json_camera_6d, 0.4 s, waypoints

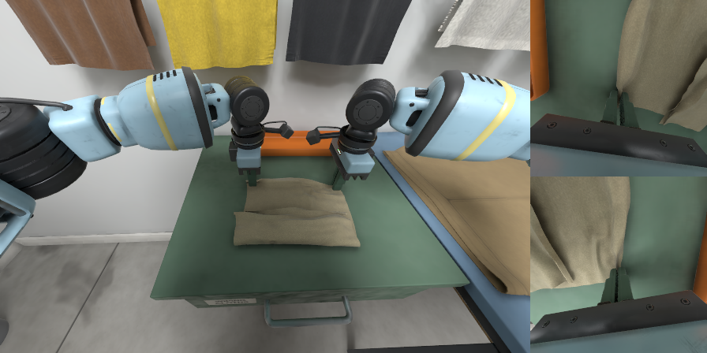R 185 20 458, 0 70 71, -3 -71 70, 2. L -33 9 469, 1 70 71, 2 71 -70, 7. Base. Head 0 45. Camera 1151, 0 -71 -71
{"right": {"position": [0.185, 0.020, 0.458], "rotation": [-1.000, 0.023, -0.020, -0.031, -0.712, 0.702], "gripper": 0.002}, "left": {"position": [-0.033, 0.009, 0.469], "rotation": [1.000, -0.024, 0.008, 0.023, 0.713, -0.701], "gripper": 0.007}, "base": [0.000, 0.000, 0.000], "head": [-0.002, 0.785]}

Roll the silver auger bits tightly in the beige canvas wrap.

{"right": {"position": [0.185, 0.014, 0.450], "rotation": [-1.000, 0.022, -0.020, -0.030, -0.681, 0.731], "gripper": 0.003}, "left": {"position": [-0.033, 0.003, 0.460], "rotation": [1.000, -0.011, 0.006, 0.012, 0.687, -0.726], "gripper": 0.006}, "base": [0.000, 0.000, 0.000], "head": [-0.003, 0.783]}
